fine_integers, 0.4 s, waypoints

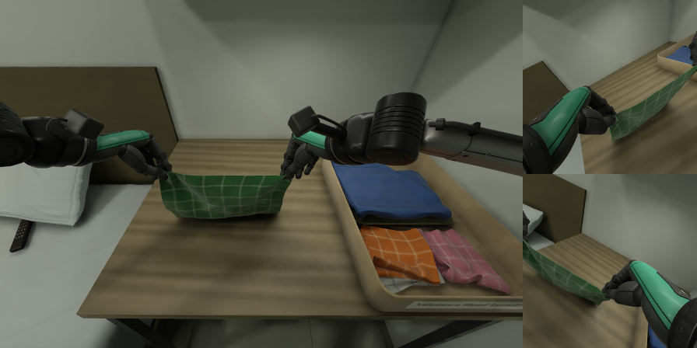R 476 -55 1009, 9 34 -94, 98 16 15, 0, tips 12 47 124, 22 50 125, 2 51 127, -12 47 122, -27 49 109. L 473 202 1008, 9 -33 -94, -97 16 -15, 0, tips 15 -47 123, 21 -55 127, 4 -50 125, -13 -47 121, -28 -49 109. Base. Head 0 32. Camera 155 0 1283, 76 0 -65, 0 -100 0
47579,-5455,100872,-18863,-22716,-4762,0,1229,4667,12427,2173,4958,12545,173,5053,12717,-1227,4690,12160,-2747,4913,10942,47328,20195,100827,18823,-22832,4777,0,1505,-4741,12268,2091,-5477,12658,440,-5028,12468,-1289,-4686,12144,-2763,-4928,10930,0,0,0,-3,5594

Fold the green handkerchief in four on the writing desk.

44546,-5402,97906,-18755,-22233,-3586,0,2023,8428,10329,1836,2682,11411,573,3609,11871,-1226,4738,12162,-2752,4944,10943,44278,20210,97934,18633,-22423,3513,2,1997,-7926,10330,1926,-3092,11542,492,-4065,11960,-1289,-4681,12145,-2755,-4952,10921,1,0,0,-3,5599
